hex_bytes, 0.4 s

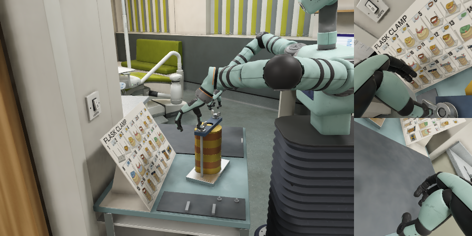R 192 515 1486, 0 100 0, -82 0 -57, 21, tips 13 16 91, 14 63 91, 6 36 63. L 30 392 949, 1 100 0, 99 -1 11, 54, tips 11 -3 104, 18 -70 105, 4 -70 105. Base. Camera 1396, -1 35 94, 100 4 0

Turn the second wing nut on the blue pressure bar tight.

7FD803802800800800BAD8008008008008008008008008009548A280F80480E6206F780C7CB807800800800800800800800800800
